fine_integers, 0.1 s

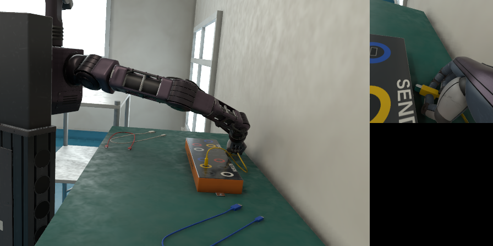R 434 -547 0, 5 34 -94, 99 -13 0, 0, tips 14 28 91, 16 44 92, 5 36 56, -8 34 50, -18 33 45. Base. Camera -811 -905 376, 89 40 -20, 42 -90 9
43383,-54653,-28,-21729,-19068,-3826,0,1354,2794,9051,1586,4437,9232,523,3641,5580,-812,3376,5049,-1769,3329,4517,0,0,0

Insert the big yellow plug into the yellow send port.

43408,-54631,1090,-21728,-19070,-3817,0,1753,4797,7837,2056,2583,7695,521,3635,5382,-814,3376,4897,-1763,3315,4363,0,-2,1
